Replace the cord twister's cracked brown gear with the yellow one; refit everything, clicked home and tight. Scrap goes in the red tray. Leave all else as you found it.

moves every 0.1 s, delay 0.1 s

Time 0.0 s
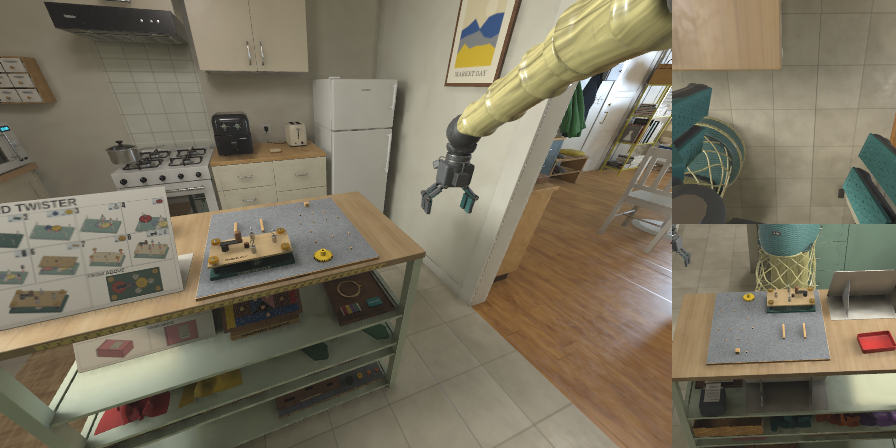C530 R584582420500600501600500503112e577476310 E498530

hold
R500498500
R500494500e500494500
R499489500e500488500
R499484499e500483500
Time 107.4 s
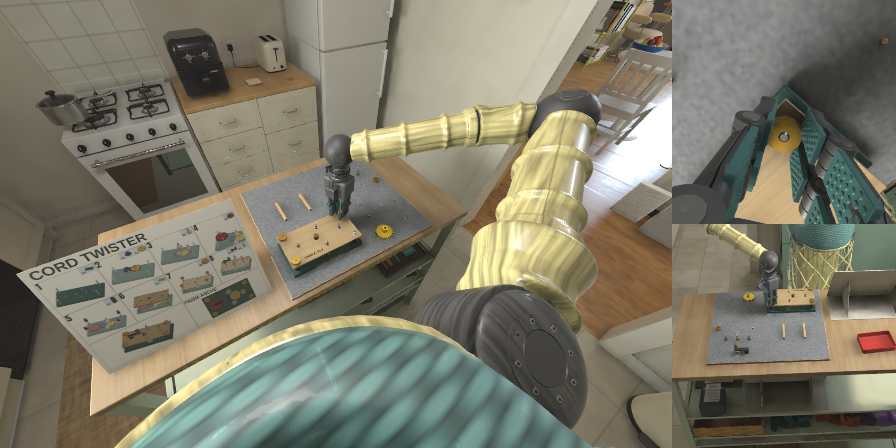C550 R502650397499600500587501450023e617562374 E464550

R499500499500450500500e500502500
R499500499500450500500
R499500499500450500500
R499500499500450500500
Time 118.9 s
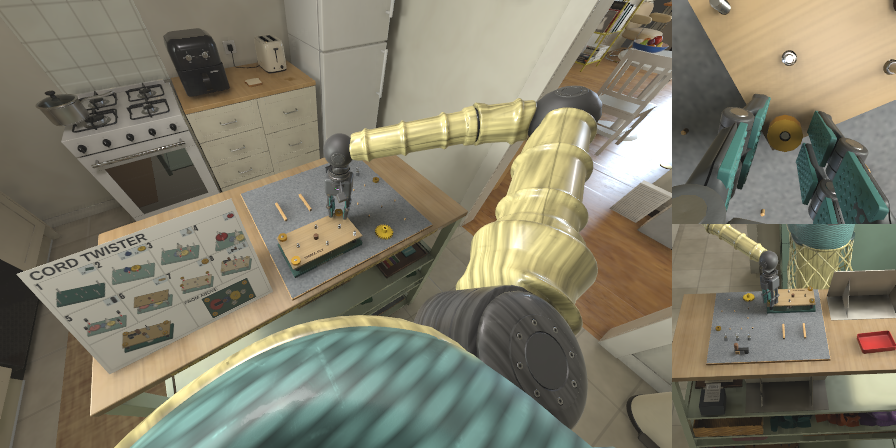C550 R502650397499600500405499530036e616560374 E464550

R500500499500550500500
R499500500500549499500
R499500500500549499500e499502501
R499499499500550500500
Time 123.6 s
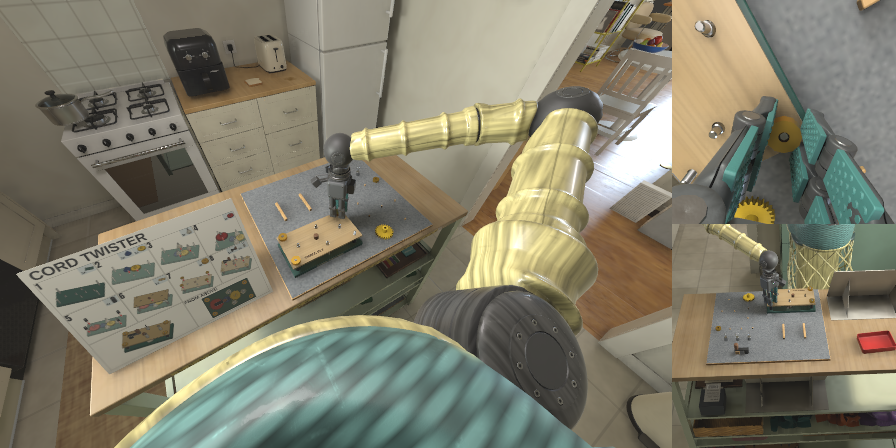C550 R502650397499600500517500598023e617561374 E464550

R500500499500451500500
R500500499500450500500
R500500499500450500500e500501500
R500500499500451500500
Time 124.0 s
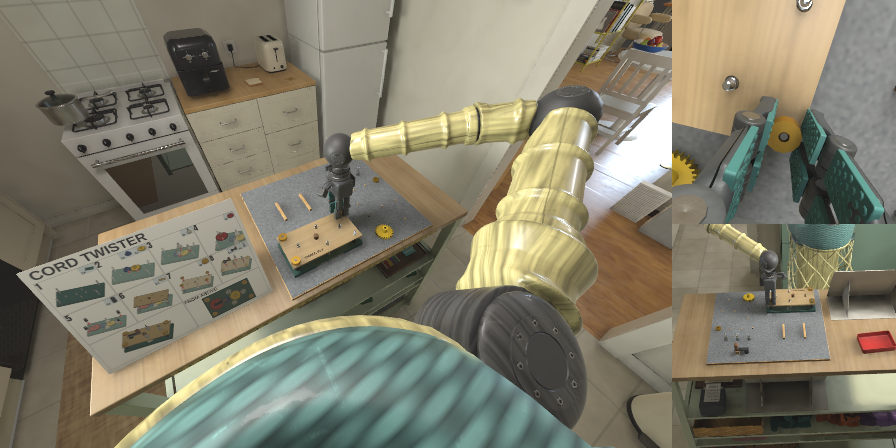C550 R502650397499600500445499583023e616560374 E464550

R500500499500451500500
R500500499500450500500
R500500499500450500500e500502500
R500500499500451500500
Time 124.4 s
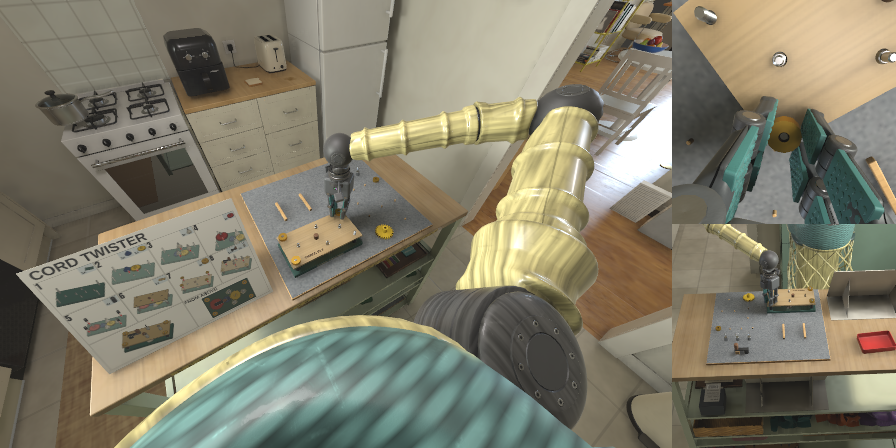C550 R502650397499600501403499523023e616560374 E464550

R500500499500451500500
R500500499500450500500
R500500499500450500500e502502499
R500500499500451500500
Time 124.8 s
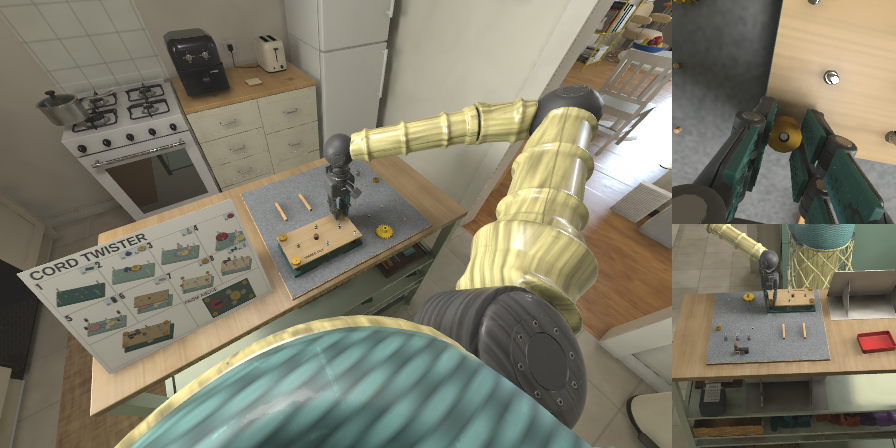C550 R502650397499600501414500450023e616560374 E464550

R500500499500465500500
R500500499500485500513
hold
hold
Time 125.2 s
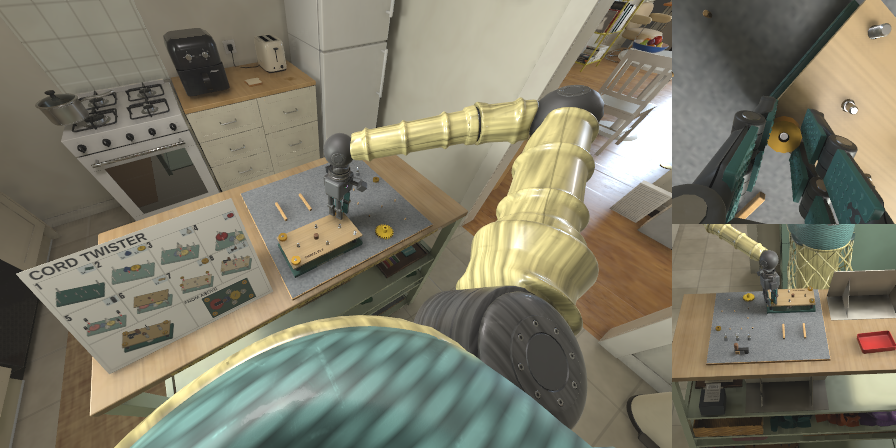C550 R502650396499600501441500419028e617560374 E464550

hold
R499499500500501500500
R499499500500515500500
R499499500500536500500
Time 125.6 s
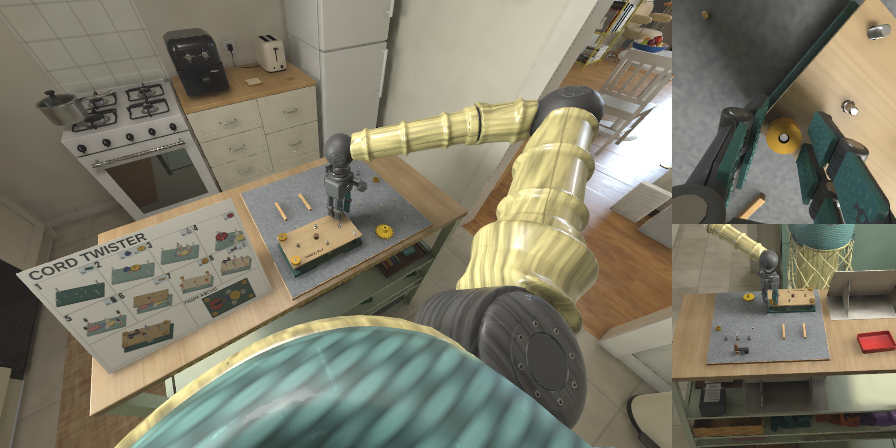C550 R502650397499600501438500421036e617560374 E464550

R500500500500547500500e500502500
R500500499500549500500
R500500499500549499500
R499499499500550499500e500501501
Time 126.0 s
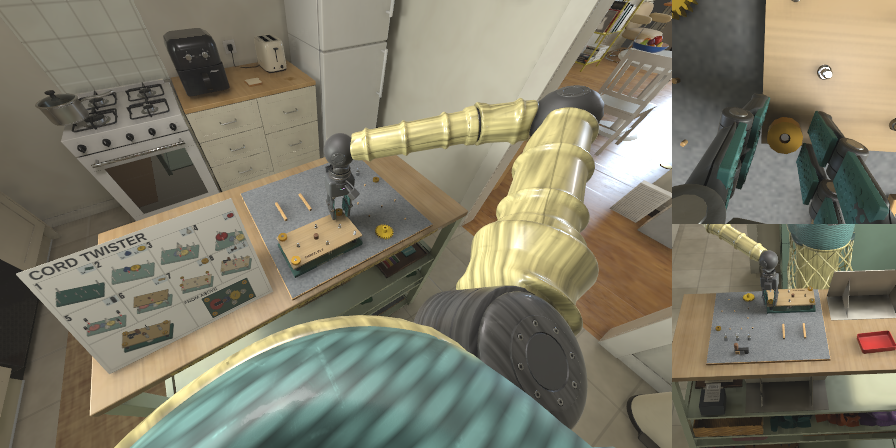C550 R502650396499600500402499479036e617560374 E464550

R499499500500550500500
R500500500500550500500
R500499500500549500500
R499500499500549500500e500502500
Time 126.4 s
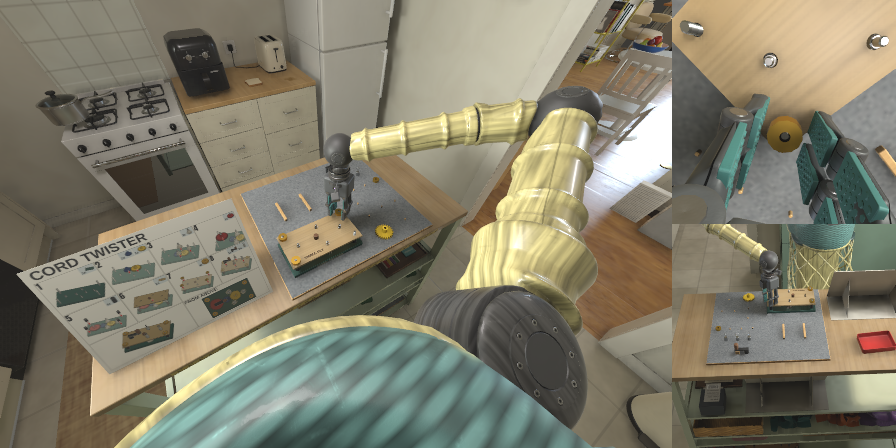C550 R502650397499600500415499553036e616561374 E464550

R499500499500550500500
R500500499500550500500
R500499500500549500500e499501500
R499499499500549499500
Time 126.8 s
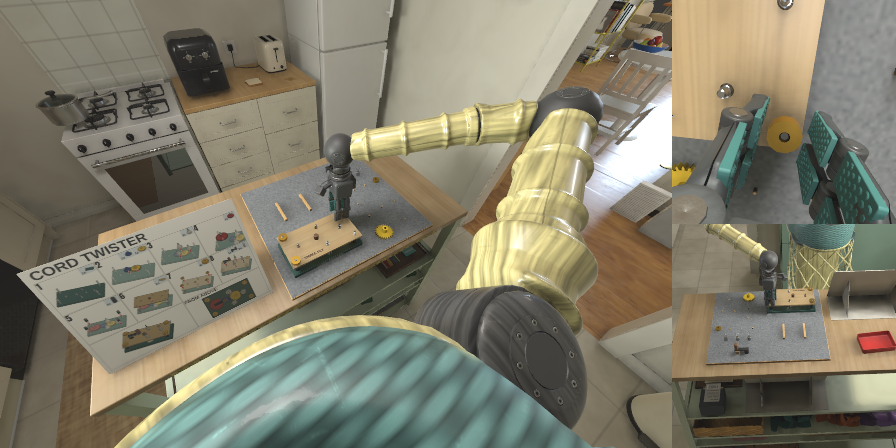C550 R502650397499600500475500597036e617561374 E464550

R499500499500549500500
R500500500500550500500e502503499
R500499500500550500500
R500499499500550500500
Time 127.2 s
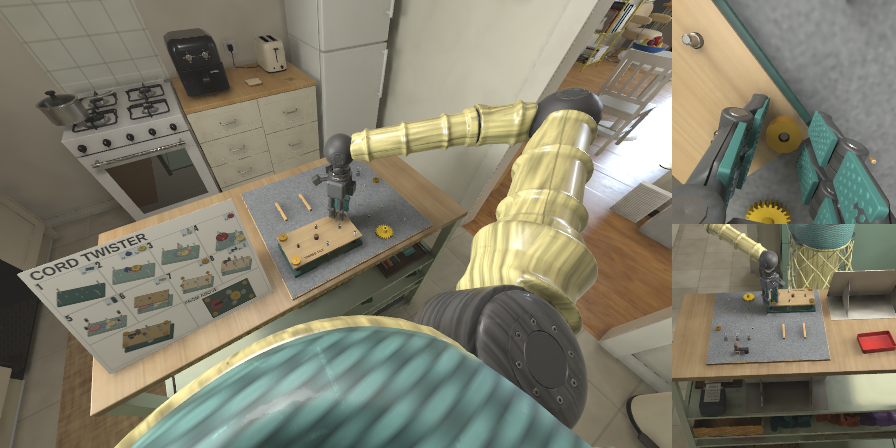C550 R502650397499600500548501588036e617561374 E464550

R500500499500549499500
R499500500500549499500e499502501
R499499500500549500500
R500500499500550500500
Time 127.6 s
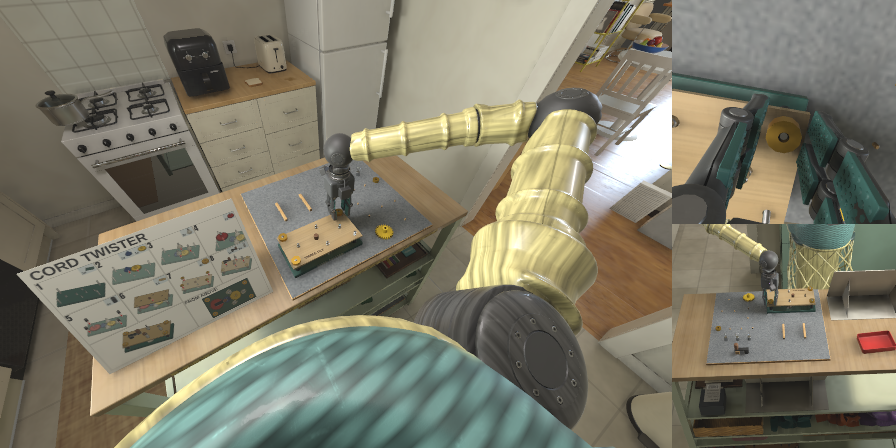C550 R502650397499600500595501531036e617561374 E464550

R500500499500550500500
R499499499500549500500e500502500
R499499500500549500500
R500500500500550500500
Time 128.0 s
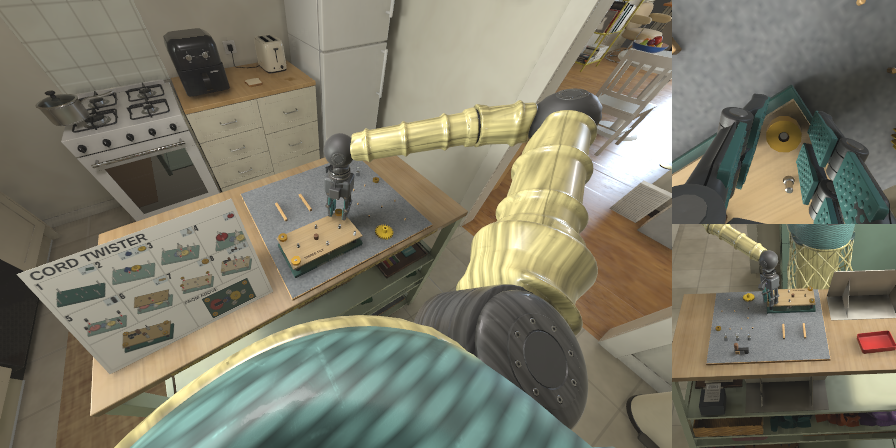C550 R502650397499600500590501457036e617562374 E464550

R500500500500550500500
R500500499500545500500e499502500
R499499499500526500500
R500499499500508500500
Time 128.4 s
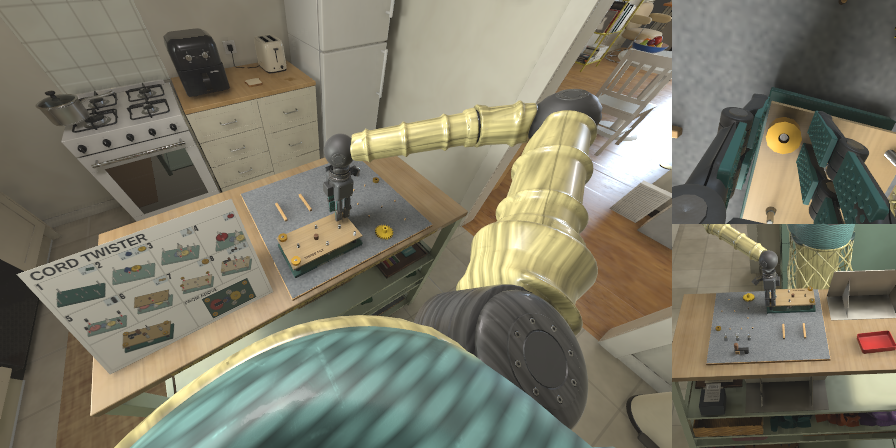C550 R502650397499600500543501410036e617562374 E464550

hold
hold
R499500500500500500464
hold
hold
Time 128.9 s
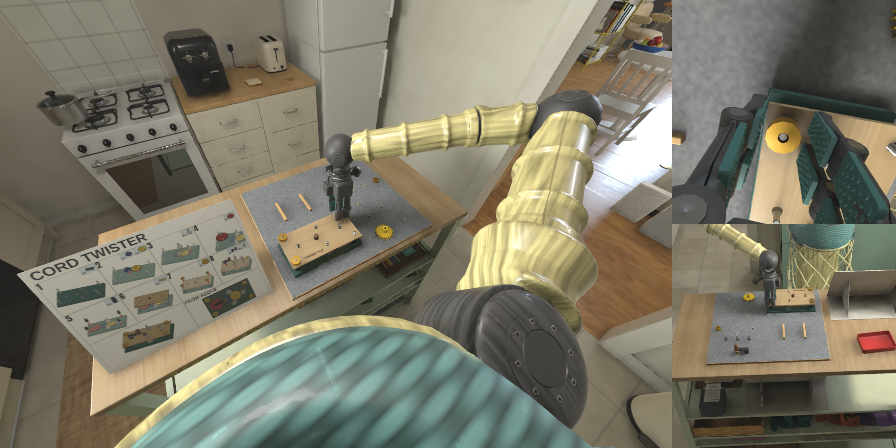C550 R502650397499600500540501408036e617562374 E464550

hold
hold
hold
hold
hold
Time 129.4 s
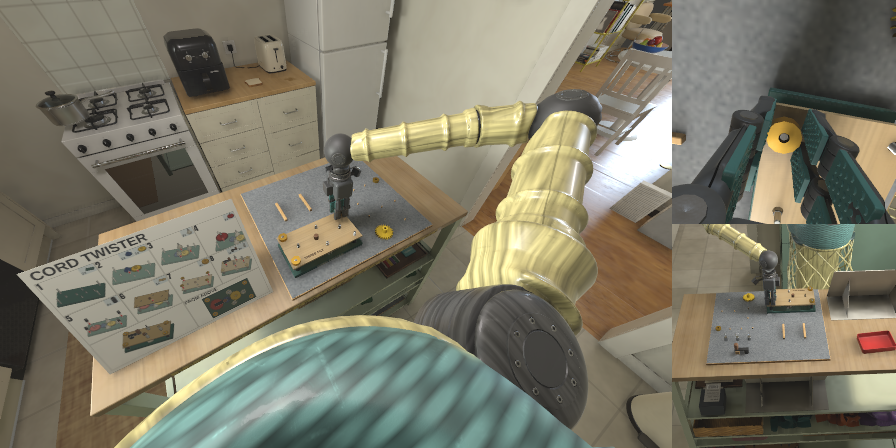C550 R502650397499600500540501408024e617562374 E464550

R500500499501495499500
R500499499501477499500
R500499499500459500500
R500499499500452500500e502502499
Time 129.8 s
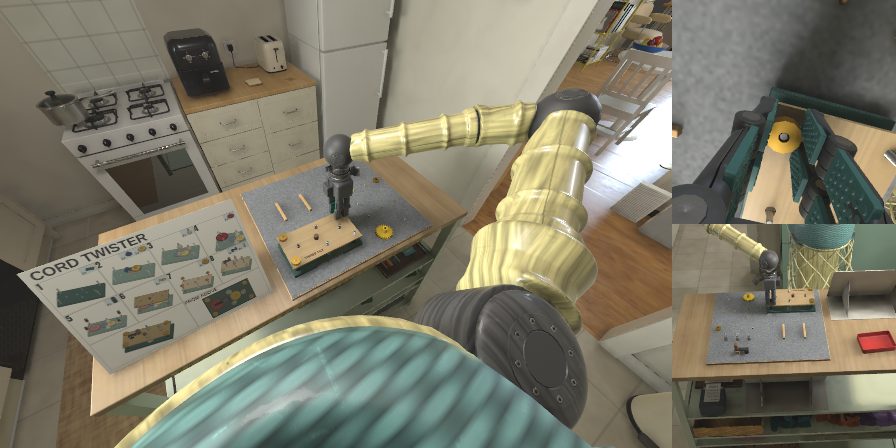C550 R502650397499600501554501416023e617562374 E464550

R500499499500451500500
R500499499500450500500
R500499499500450500500
R500499499500450500500e499501500
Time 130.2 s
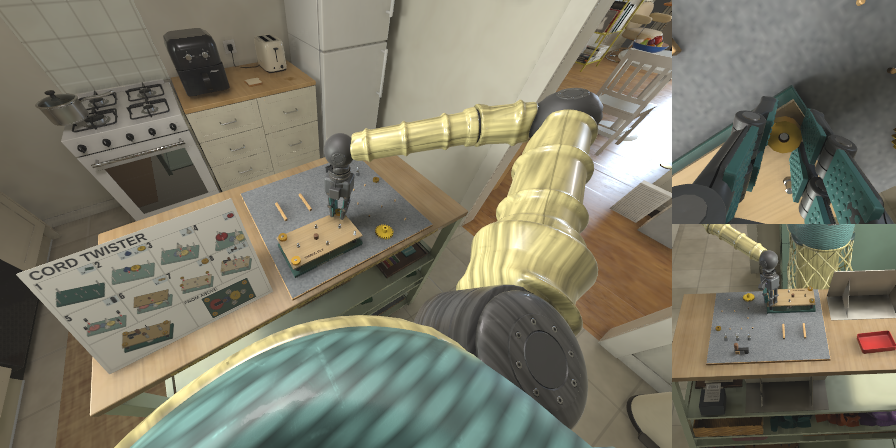C550 R502650396499600501597501475023e617561374 E464550

R500499499500451500500
R500499499500451500500
R500499499500450500500e500501500
R500499499500450500500
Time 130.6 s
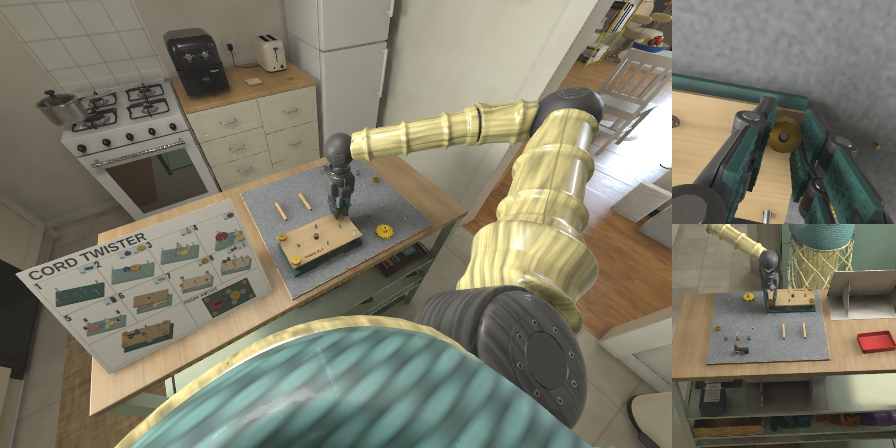C550 R502649396499600500588501548023e617561374 E464550

R500499499500450500500
R500499499500450500500
R500499499500451500500e500501500
R500499499500451500500
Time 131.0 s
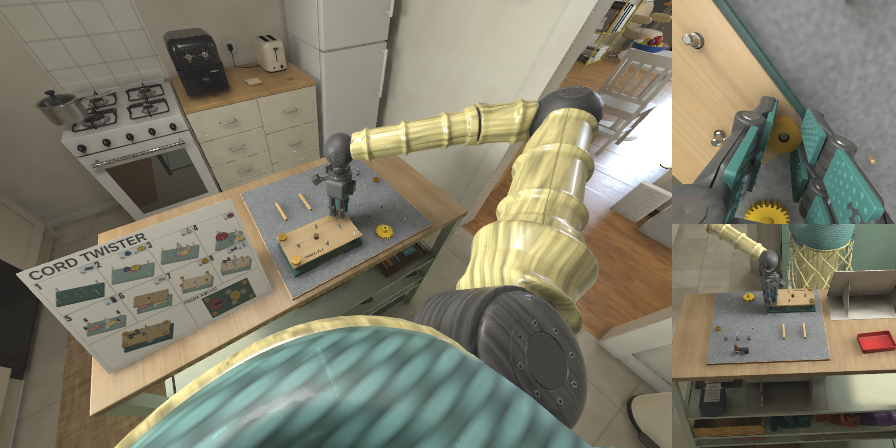C550 R502649397499600500530500595023e617560374 E464550

R500499499500450500500
R500499499500450500500e500501500
R500500499500451500500
R500500499500450500500
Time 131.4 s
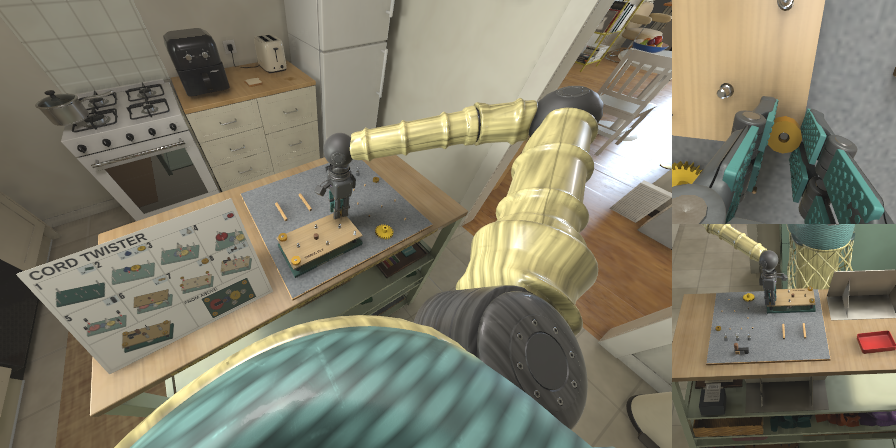C550 R502650397499600500457499590023e617561374 E464550

R500499499500450500500
R500499499500450500500e499501500
R500499499500450500500
R500500499500451500500
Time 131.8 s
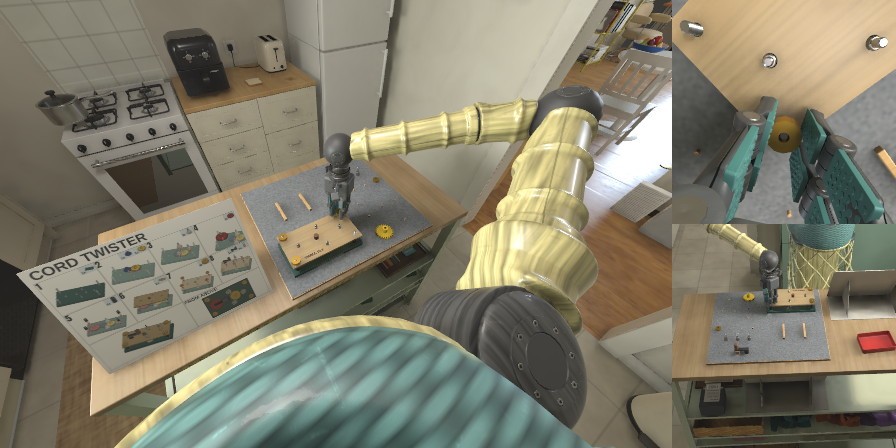C550 R502649397499600500406499535023e616560374 E464550

R500500499500450500500e500501500
R500500499500450500500
R500500499500451500500
R500500499500451500500
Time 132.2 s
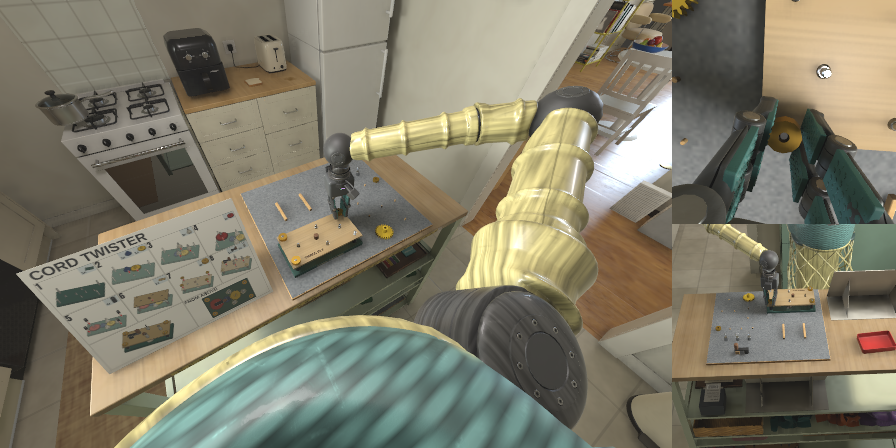C550 R502649397499600501408500461023e616560374 E464550

R500499500500462500500e499501500
R500497500500482500500
R500496500500495500500
hold
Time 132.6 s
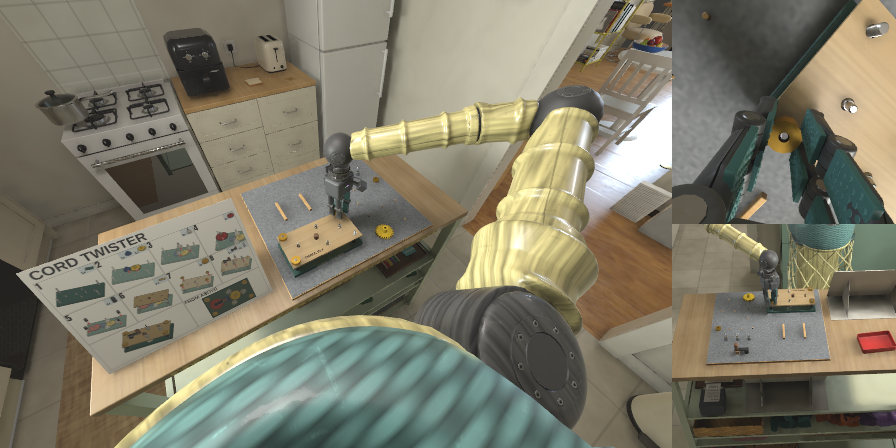C550 R502649397499600501440500420023e617560374 E464550

hold
R499499499
hold
hold
R500489499
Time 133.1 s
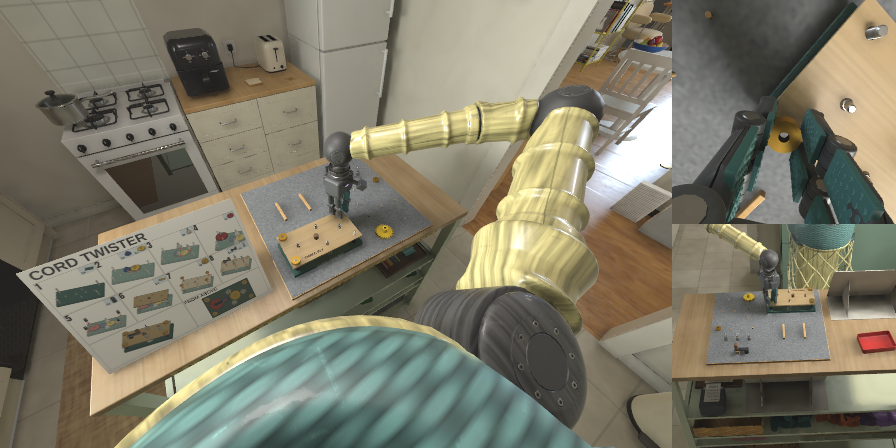C550 R502648397499600501441500419023e616560374 E464550

R501479501500503500500
R506477511500514500500
R512482523500525500500
R516490532500534500500
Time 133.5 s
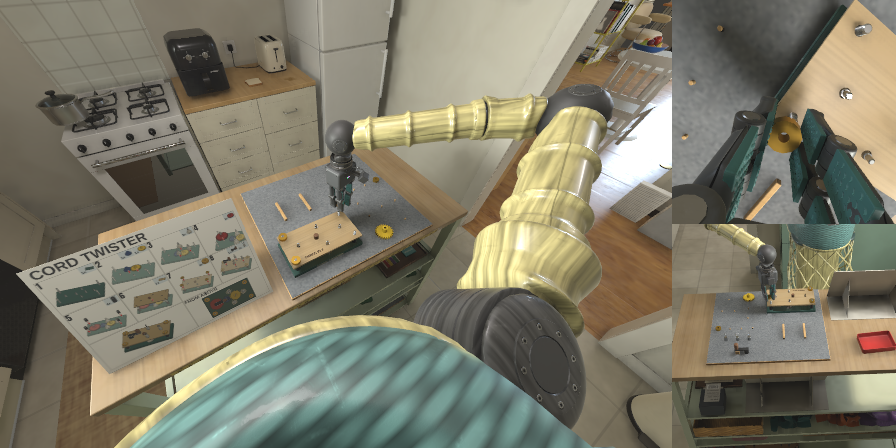C549 R504641400499600501430500429023e619559372 E464550

R519498537500539499500e506506496
R520503538500541499500
R519506537500541500500
R519509537501542500500
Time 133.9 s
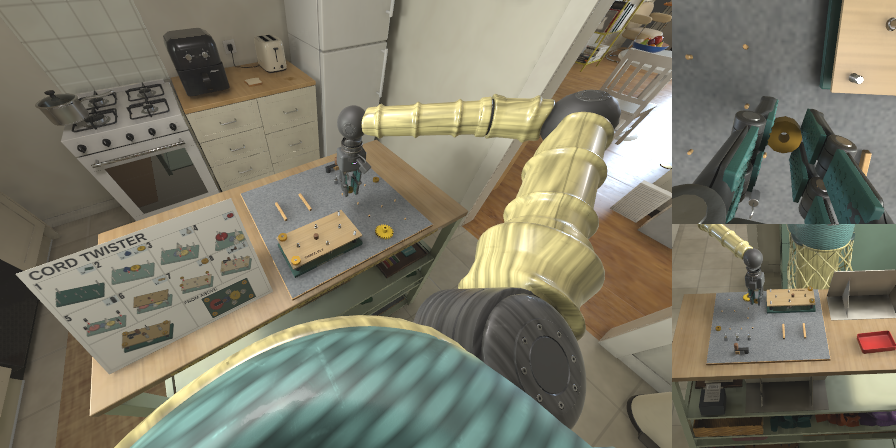C550 R513640416499600499402499481023e622561370 E464550

R520511538501542499500
R520512538501541499500
R520512538501541499500e498503502
R519512537501541500500e497504503
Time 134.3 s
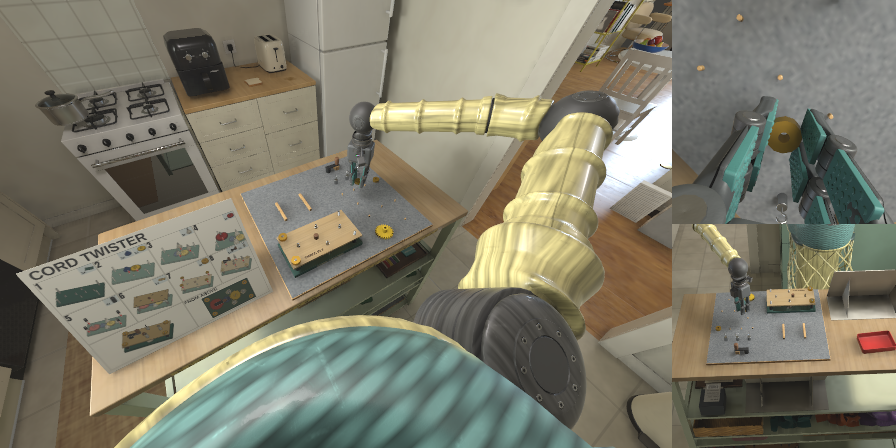C550 R522645433499600499410500543023e622561370 E464550

R518511535501539500500e495502504
R515509529501532499500e495501504
R511507521501524499500
R505503510501513500500
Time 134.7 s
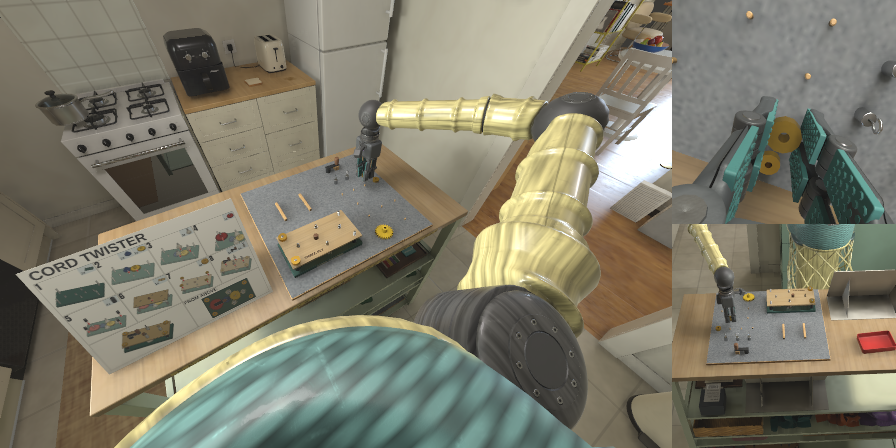C550 R530650447499600499445500583023e619563372 E464550

hold
hold
hold
hold
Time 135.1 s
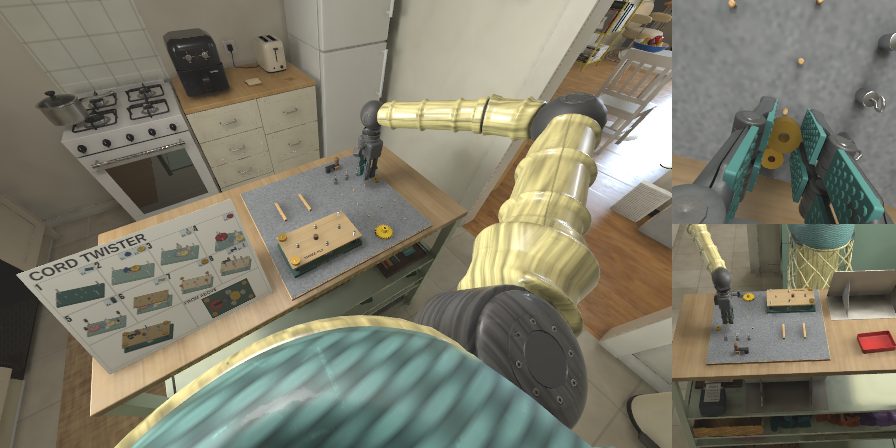C550 R530651449499600500451499587023e619563372 E464550

R499499500
R499504500
R499512499
R499518499
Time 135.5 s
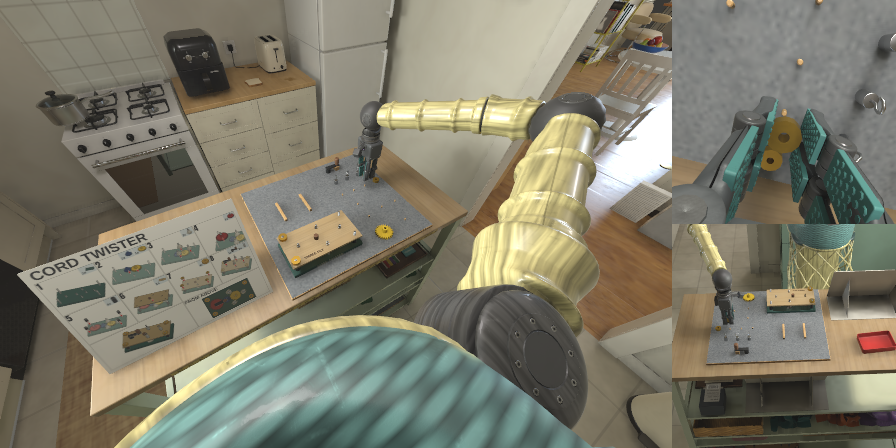C550 R530653449499600500451499587023e619563373 E464550

R499520500
R499517500
R500512499
R500509499
